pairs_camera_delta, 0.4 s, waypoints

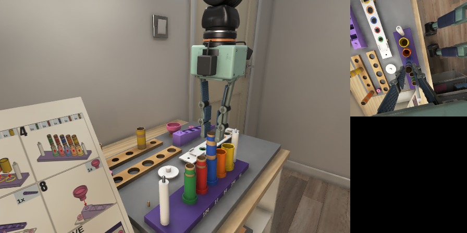R 86 31 448, 0 94 34, 75 22 -62, 23. Base. Camera 345, -1 -95 -32

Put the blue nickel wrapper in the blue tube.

position x=+0 y=+42 z=+14 grip=-1 | base forward=-1 left=+0 turn_left=+0.0
